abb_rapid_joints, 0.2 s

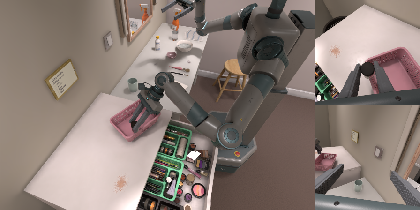R joints 43 38 -2 136 -112 81 15, 591 -195 465, 72 64 -28, 67 -75 0, 128. L joints 48 57 -34 108 -145 99 64, 674 533 243, 49 41 -77, 63 -78 -1, 34. Torso joints 711. Camera 493 1017 949, 9 -66 -75, -99 -14 0
T_ROB_R: MoveAbsJ [43.0,38.4,-2.3,135.6,-112.0,80.7,14.6], vmax, fine, tool0;
T_ROB_R: g_MoveTo 128.0;
T_ROB_L: MoveAbsJ [47.8,57.0,-34.1,107.8,-145.3,99.1,63.8], vmax, fine, tool0;
T_ROB_L: g_MoveTo 34.1;
Set_torso [711.1];

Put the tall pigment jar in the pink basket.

T_ROB_R: MoveAbsJ [42.9,38.4,-2.3,135.6,-111.9,80.7,14.6], vmax, fine, tool0;
T_ROB_L: MoveAbsJ [52.0,51.4,-36.8,101.6,-146.1,94.6,57.0], vmax, fine, tool0;
T_ROB_L: g_MoveTo 29.0;
